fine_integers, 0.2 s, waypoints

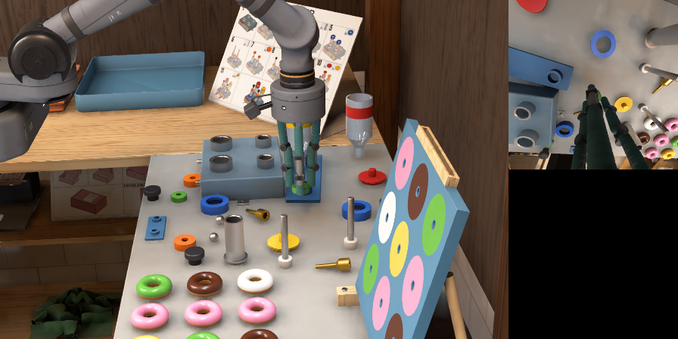R 654 -33 75, 0 0 -100, 82 -57 0, 31. Camera 553 -1496 764, 1 91 -41, 100 -3 -4
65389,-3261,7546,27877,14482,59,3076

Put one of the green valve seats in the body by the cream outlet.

58264,3408,10183,27921,14481,-68,2582
